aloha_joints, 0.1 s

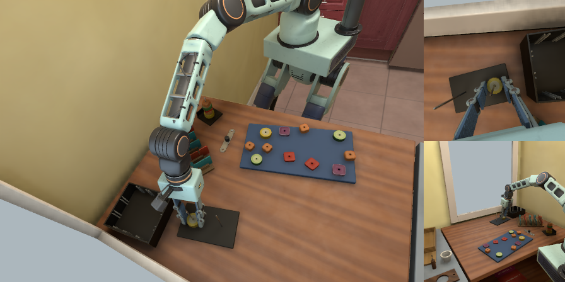R joints 7 69 37 51 -34 53 -9, 762 124 34, 24 14 -96, 49 -87 0, 39. Torso joints 306. Base. Camera 794 404 689, -32 -51 -80, -67 72 -19
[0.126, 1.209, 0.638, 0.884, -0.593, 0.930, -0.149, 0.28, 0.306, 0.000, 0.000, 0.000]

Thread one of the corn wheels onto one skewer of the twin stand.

[0.122, 1.208, 0.635, 0.881, -0.591, 0.939, -0.148, 0.39, 0.306, 0.000, 0.000, 0.000]
